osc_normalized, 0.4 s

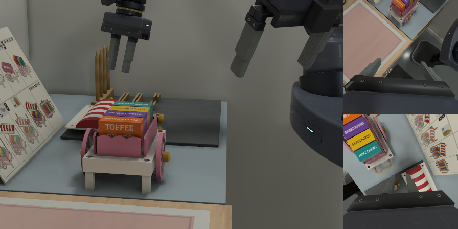R 580 -171 197, 19 16 -97, 83 -55 7, 30. L 356 404 315, 22 -41 -88, -88 -47 0, 110. Base. Camera 546 1111 444, -7 -96 -28, -100 7 2

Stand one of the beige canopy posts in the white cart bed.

[0.052, -0.575, 0.009, 0.133, -0.102, -0.246, 0.45, -0.001, -0.003, 0.001, 0.000, 0.000, 0.000, -1.00, 0.000, 0.000, 0.000]
